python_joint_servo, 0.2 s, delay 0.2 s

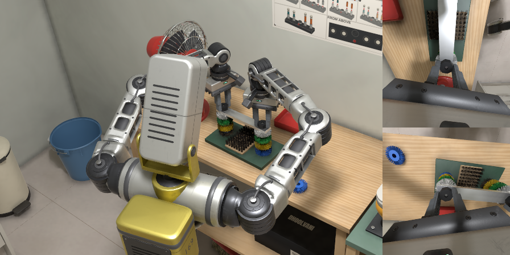R joints 103 18 -92 71 -78 96 -128, 518 -74 143, 0 1 -100, -3 100 1, 29. L joints 107 10 -103 50 109 -93 98, 572 89 143, 0 0 -100, -86 51 0, 29. Torso joints 238. Base. Camera -787 -562 1247, 68 40 -62, 42 -90 -11
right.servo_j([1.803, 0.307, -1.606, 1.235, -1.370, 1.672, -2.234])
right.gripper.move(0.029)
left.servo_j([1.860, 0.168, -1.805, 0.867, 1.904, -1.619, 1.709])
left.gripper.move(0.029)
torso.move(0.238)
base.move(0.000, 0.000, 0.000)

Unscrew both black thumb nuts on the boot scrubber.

right.servo_j([1.785, 0.301, -1.571, 1.222, -1.395, 1.698, -2.860])
right.gripper.move(0.000)
left.servo_j([1.891, 0.162, -1.872, 0.871, 1.970, -1.595, 2.321])
left.gripper.move(0.000)
torso.move(0.236)
